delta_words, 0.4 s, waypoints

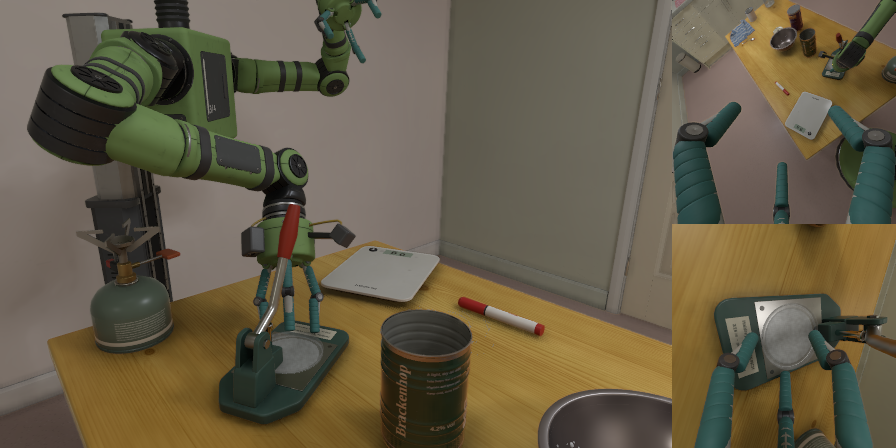R -70 320 563, 7 82 -57, 9 -57 -81, 66. L 45 -80 990, 29 60 -75, -92 -5 -39, 102. Camera 362, -1 30 96, 100 2 0

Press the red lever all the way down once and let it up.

R left 6 up 12 near 8 tipnear 2 L right 0
